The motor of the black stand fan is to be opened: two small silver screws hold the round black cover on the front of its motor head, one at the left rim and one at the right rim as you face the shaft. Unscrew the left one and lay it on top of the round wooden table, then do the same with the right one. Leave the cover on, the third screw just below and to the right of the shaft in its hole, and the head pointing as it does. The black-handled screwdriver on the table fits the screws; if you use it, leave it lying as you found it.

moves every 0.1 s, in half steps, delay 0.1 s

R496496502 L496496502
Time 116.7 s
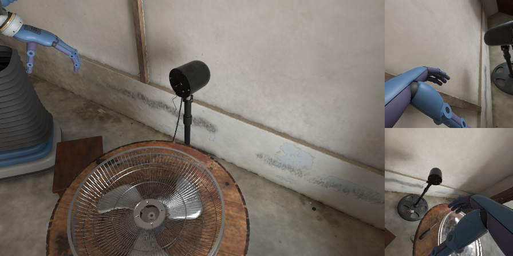C546 R398630432500600500596500529116t515473639i523611642m506611642r489611637e286641372 L418636598500600500404500471116t515527639i523389642m506389642r490388637e319631677

R498500501500504500500t500503501i500496500m500496500r500496500 L500500496499502498500
R501508497500512500500t500506502i500493500m500493500r500493500 L507506486498504496500
R507518495500524500500t500509502i500490500m500490500r500490500 L515514474498506494500
R510526492499532498500t500510501i500490500m500489500r500489500 L522520465497508493500
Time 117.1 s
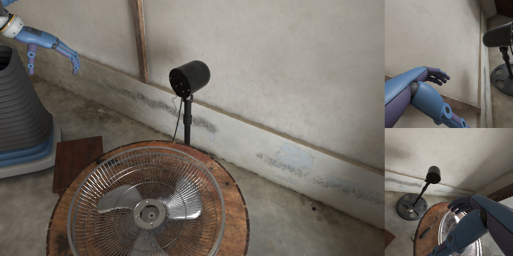C546 R399631431499600500597501523113t515477640i523605642m506606642r489606637e286642372 L419637596501600499404501473116t515527639i523389642m506389642r490388637e319632677

R510530492499536498500t500509503i500489500m500489500r500489500 L526522459495510489500
R510532492502538499500t500509501i500489500m500489500r500489500 L526524457495512489500
R511532491502538499500t500512501i500489500m500489500r500490500 L526524457495512489500e521524476
R511532491500538500500t500513500i500489500m500489500r500489500 L526524457495510489500e519524477
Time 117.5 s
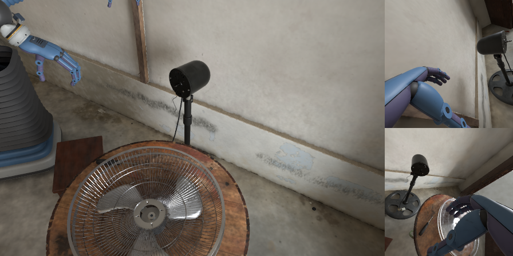C546 R402639429500600501600500496087t515490643i523591642m506592642r490592637e287645371 L426643587508600496402507480116t515527639i523389642m506389642r490388637e323637673

R511532491499538498500t500505499i500489500m500489500r500489500 L526524457497510488500e520524475
R510530492499538498500t500503500i500489500m500489500r500489500 L526522457497512488500e520528475
R510534492500538500500t500503498i500489500m500489500r500489500 L526524457496512491500e521530472
R511534491500538500500t500506499i500495500m500495500r500495500 L526526459494510492500e521532472
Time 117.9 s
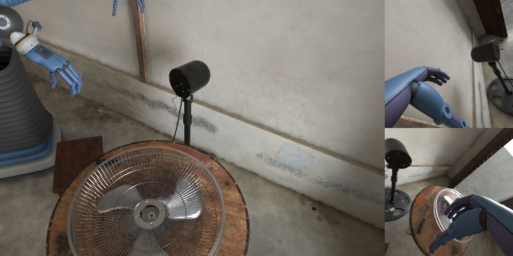C546 R405646427501600501595499468066t515496643i523577642m506578642r490578637e287645372 L432648577515599493402514488116t515527639i523389642m506389642r490388637e326641670

R511532491499538498500t500506500i500496500m500496500r500495500 L526524457495510489500e519528473
R509530490499538498500t500507501m500498500r500498500 L526524457495512489500e519530473
R510534492500538500500t500510501 L526524457495512489500e520532470
R511532491500538500500t500505501 L527526456495510489500e518534471
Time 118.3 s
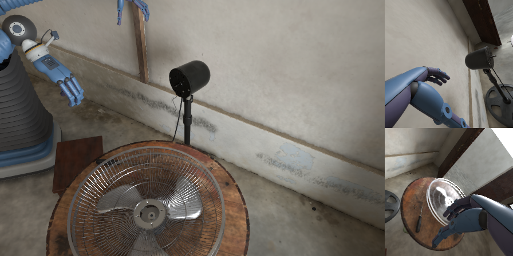C546 R407654424501600501582499443052t515505643i523572642m506572642r490572637e287640373 L439654568521597489402521496116t515527639i523389642m506389642r490388637e329646665

R511530491500538500500t500505500 L527524456495510489500e518530469
R511532489500538500500i500498500m500499500 L526524459495510489500e518532469
R511530491499538498500t500507501i500495499m500498499 L526522457495512489500e516530470
R510532492499538498500t500501500i500499500m500499500 L526526457495512489500
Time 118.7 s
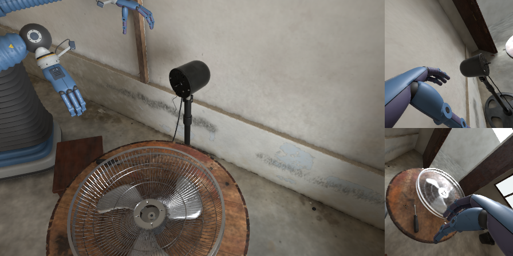C546 R411662422501600501563500422044t515512644i523571642m506571642r490572637e289632376 L445660558527595484404528503116t515527639i523389642m506389642r490388637e332652660

R511532491502538499500t500499500i500502500m500501500 L526526459495510489500
R511532489502538499500 L526524457495510489500
R511532489500538500500 L527524456495512489500
R511532491499538498500 L528524458495512489500
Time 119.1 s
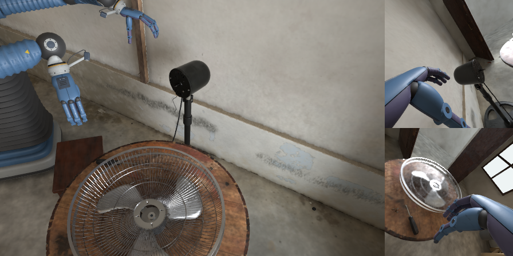C546 R414670420502600501539500408045t515512644i523571642m506571642r490572637e293625379 L452666548533592479407535510116t515527639i523389642m506389642r490388637e335658655

R510530492499538498500 L526524457495510489500e513528462
R510532492500538500500 L526524459495510489500
R510538492500538500500 L526522457497512488500
R511552491500536500500 L528526458496512491500
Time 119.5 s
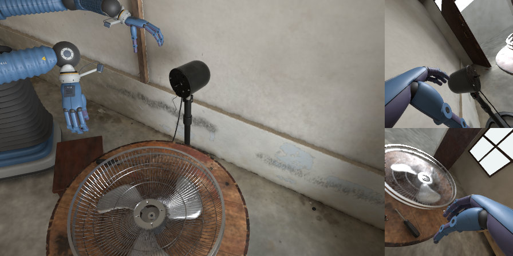C546 R416678418503600500511500401045t515512644i523571642m506572642r490572637e300620384 L459672538538589474411543516116t515527639i523389642m506389642r490388637e337663648

R508572492502526499500 L528526458496510491500
R503592497502512499500 L527522456495510489500e511518454
R497596499500504500500 L524522458495510489500e508498462
R496588502 L522518465495510489500e507484465
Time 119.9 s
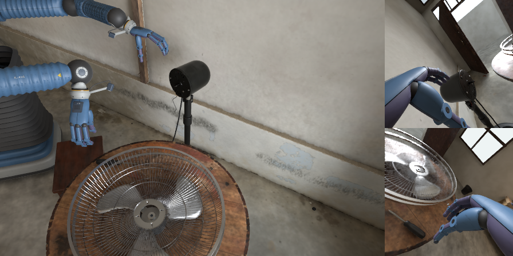C546 R418696416503600500495500400045t515512644i523571642m506572642r490572637e306622387 L465678528541585468416549522116t515527639i523389642m506389642r490388637e340668640

R497568503499500498500 L517512473496508491500e506484467
R494550502 L511508480e504490468
R496530500 L506508489499502498500e503498475
L501498497499502498500
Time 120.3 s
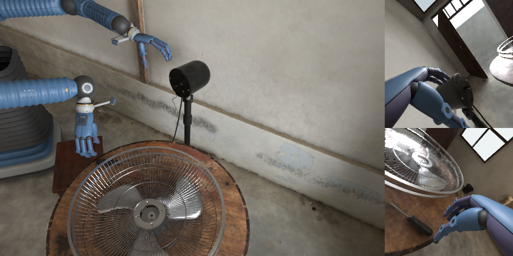C546 R418710416503600500495500400045t515512644i523571642m506572642r490572637e309627386 L469681522544583465419553525116t515527639i523389642m506389642r490388637e340664636

R498498501
hold
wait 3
R496492502 L496494502
R494490502 L494492502
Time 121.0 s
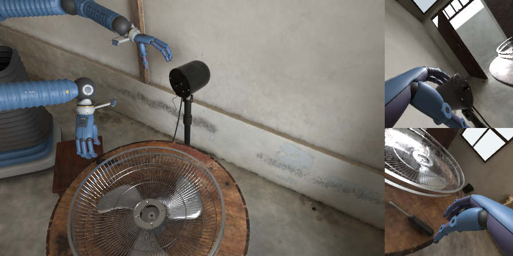C546 R418711416503600500495500400045t515512644i523571642m506572642r490572637e309628386 L470681522544582464420554526116t515527639i523389642m506389642r490388637e341664635

hold
hold
hold
Lt503499501i500498500
Lt526481505i501487496m500492500r500498500
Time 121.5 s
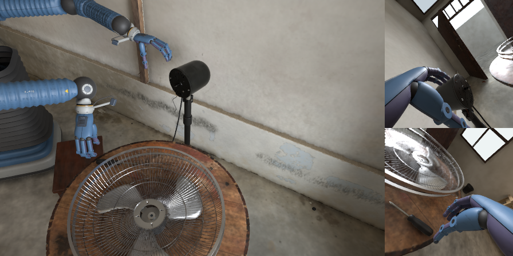C546 R418710416503600500495500400045t515512644i523571642m506572642r490572637e309627386 L469681522544582464420554526116t515527639i523389642m506389642r490388637e340664635

Lt562445496i502477490m499478498r498486497
Lt569408473i503463478m499458490r496468490
Lt536388450i503465475m498455482r494460482
Lt491407450m499467482r494469483
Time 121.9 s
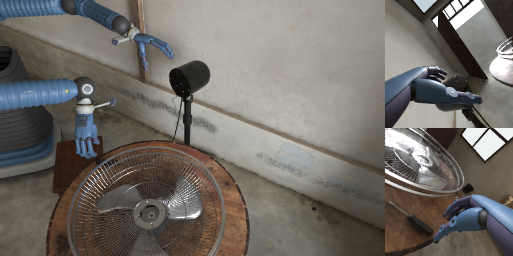C546 R418710416503600500495500400045t515512644i523571642m506572642r490572637e309627386 L469681522544582464420554526097t577476635i525365632m505365640r488373634e340663635

Li501489489m499484488r496481485
Lm500492492r498491491
Lt489493497m500495495
R498500501 L497500503502500499500t492495498
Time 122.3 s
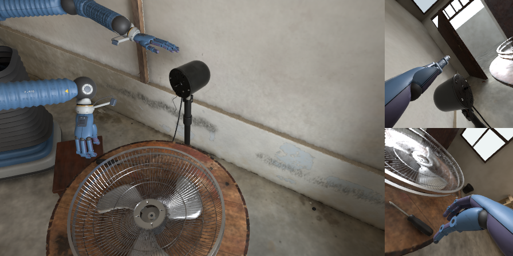C546 R418710416503600500495500400045t515512644i523571642m506572642r490572637e309627386 L469681522544582464420554526034t570384586i527340612m504331621r482339614e340663635

R498512501 L502510506509498496500
R498530501 L508524510517498493500
R498548501 L512538514524498490500t499500500
R500558500 L517546519527498487500
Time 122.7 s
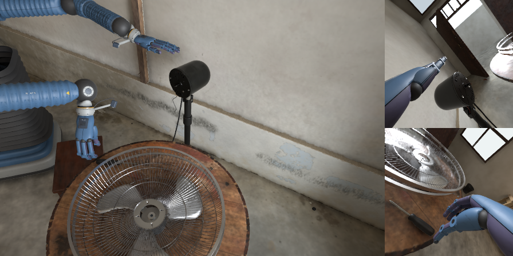C546 R418714416503600500495500400045t515512644i523571642m506572642r490572637e310628386 L470684524546583470421554528031t562380584i527340611m504328618r482337612e341664635

R498556501 L516546517527498487500e505508474
R498546501 L512538514524498490500
R498532501 L508524510518498492500
R498518501 L504516509513498495500
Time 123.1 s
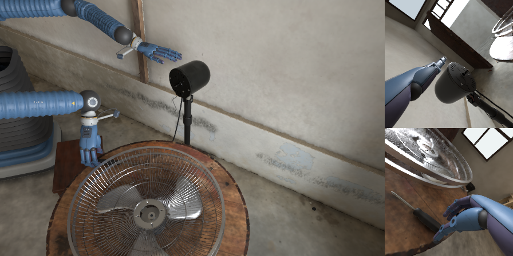C546 R418727416503600500495500400045t515512644i523571642m506572642r490572637e313631387 L475694528554583487425554538031t562380584i527340611m504328618r482337612e341665632

R498506501
hold
hold
L498496501
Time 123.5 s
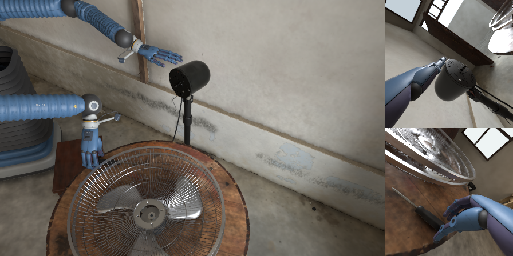C546 R419730416503600500495500400045t515512644i523571642m506572642r490572637e314632387 L476697529556583492426554540031t562380584i527340611m504328618r482337612e341665631

hold
R498498501
R500502500
R500504500
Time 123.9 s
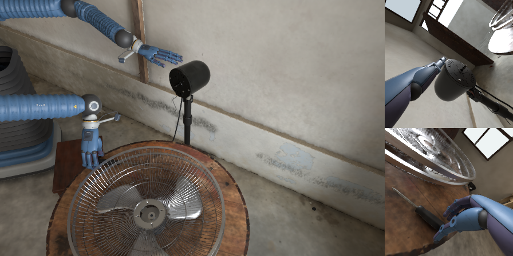C546 R419730416503600500495500400045t515512644i523571642m506572642r490572637e314632387 L476697529556583492426554540031t562380584i527340611m504328618r482337612e341665631

R498504501
R496504502
R496504502
R496504502
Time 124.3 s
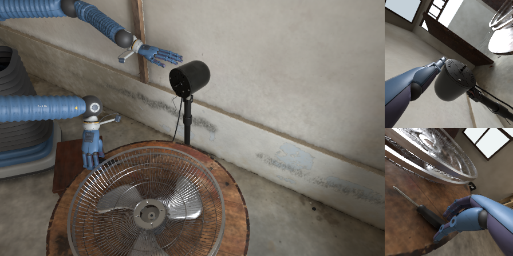C546 R419732416503600500495500400045t515512644i523571642m506572642r490572637e315632388 L476697529556583492426554540031t562380584i527340611m504328618r482337612e341665631

R498504501
R498502501
hold
R498496501
hold
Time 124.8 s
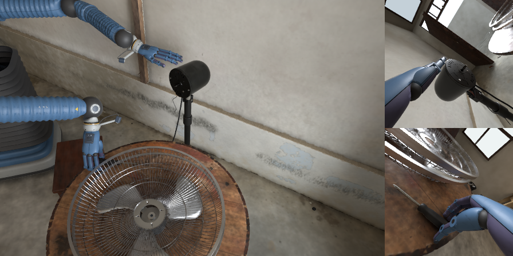C546 R419733416503600500495500400045t515511644i523571642m506572642r490572637e315633388 L476697529556583492426554540031t562380584i527340611m504328618r482337612e341665631

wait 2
R496496500
hold
Rt500502500i500498500m500499500r500498500
Rt500505500i500495500m500495500r500495500
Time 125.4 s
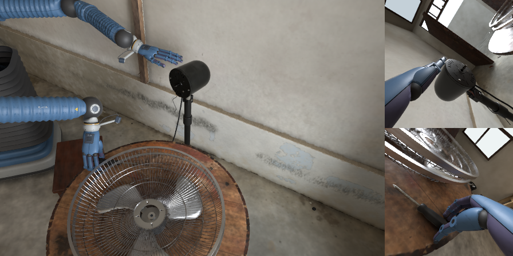C546 R419733416503600500495500400045t515511644i523571642m506572642r490572637e315633388 L476697529556583492426554540031t562380584i527340611m504328618r482337612e341665631

hold
Rt500505500i500495500m500495500r500495500
Rt500505500i500495500m500495500r500495500
Rt499505500i500495500m500495500r500495500
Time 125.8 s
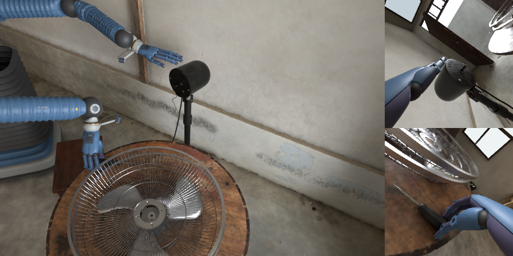C546 R419733416503600500495500400034t515516644i523566642m506566642r490566637e315633388 L476697529556583492426554540031t562380584i527340611m504328618r482337612e341665631

Rt499505500i500495500m500495500r500495500
Rt500505500i500495500m500495500r500495500
Rt500501500i500495500m501500500r500495500
Rt500511501i499495498m500498499r500496500
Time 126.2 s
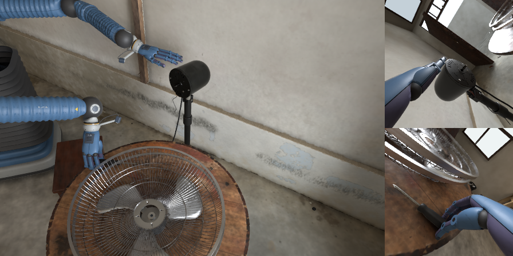C546 R419733416503600500495500400026t515519644i523560643m506561642r490560637e315633388 L476697529556583492426554540031t562380584i527340611m504328618r482337612e341665631

Rt501523500i498490496m500495498
Rt502534498i498486494m499492497
Rt503532498i498486494
Rt503531497i498484493m500490496r500498500
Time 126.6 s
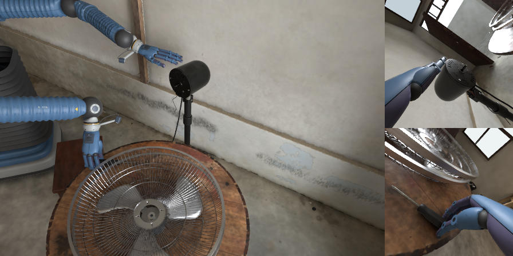C546 R419733416503600500495500400022t514523645i523560642m506561642r490557637e315633388 L476697529556583492426554540031t562380584i527340611m504328618r482337612e341665631

hold
hold
hold
hold
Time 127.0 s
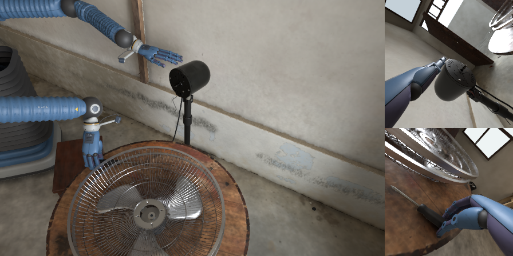C546 R419733416503600500495500400022t514523644i523560642m507561642r490555637e315633388 L476697529556583492426554540031t562380584i527340611m504328618r482337612e341665631

hold
hold
hold
hold
Rt504530498m499489496
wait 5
Rt505530498r500489494
hold
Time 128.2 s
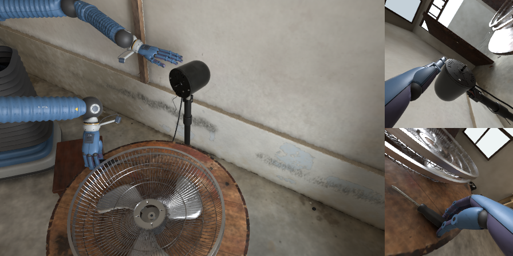C546 R419733416503600500495500400022t514524645i523560642m506561642r490555637e315633388 L476697529556583492426554540031t562380584i527340611m504328618r482337612e341665631

Rr500489494
Rt504530497r501490493
Rr501491494
Rr500494494
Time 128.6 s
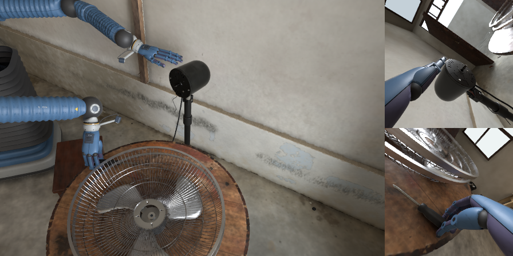C546 R419733416503600500495500400022t515524645i523560642m506561642r490541630e315633388 L476697529556583492426554540031t562380584i527340611m504328618r482337612e341665631

R498496501
hold
hold
Rr499508506
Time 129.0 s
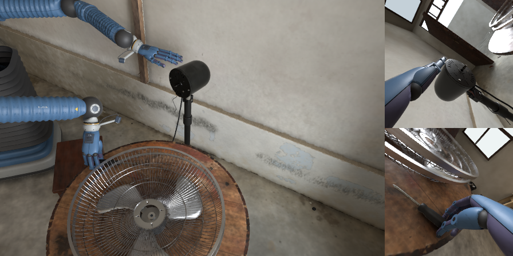C546 R419733416503600500495500400022t515523645i523560642m506561642r490535624e315633388 L476697529556583492426554540031t562380584i527340611m504328618r482337612e341665631

hold
Rr500507505
Rr501503504
Rr501502503
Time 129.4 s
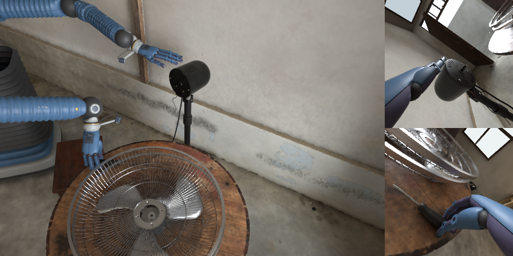C546 R419733416503600500495500400022t515523645i523560642m506561642r489543630e315633388 L476697529556583492426554540031t562380584i527340611m504328618r482337612e341665631

Rr500502503
hold
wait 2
R500474504
R501446508 L496496500498500501500
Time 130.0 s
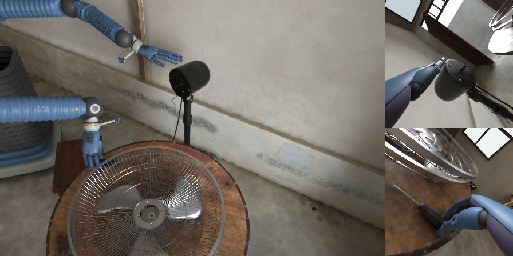C546 R419733416503600500495500400022t515524645i523560642m506561642r490545633e315633388 L476697529556583492426554540031t562380584i527340611m504328618r482337612e341665631

R503414512 L496496500496500502500
R505398517503498501500 L496496500494500502500
R513408527513494505500 L496498500494500502500
R520430537523490508500
